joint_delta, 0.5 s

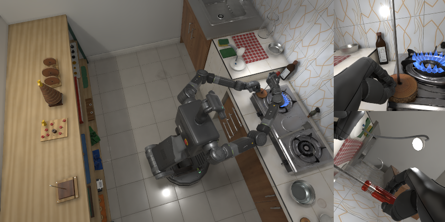R joints 82 1 -55 47 -61 32 34, 715 141 346, 88 48 -2, -48 88 3, 17, tips 15 31 124, 23 63 125, 7 63 125, -10 43 56, -22 41 51. L joints 61 38 -65 85 14 -39 91, 690 167 100, 49 -42 -76, -87 -32 -38, 0, tips 14 -42 123, 22 -51 126, 4 -50 125, -13 -51 122, -28 -53 109. Torso joints 265. Base. Camera -372 -402 1642, 16 40 -90, 93 -37 1

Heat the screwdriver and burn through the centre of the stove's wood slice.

R510500496498499502511485t503525490i499487495m499487494 L498499499499500499500500t501497499i500503499m500500500r500500500
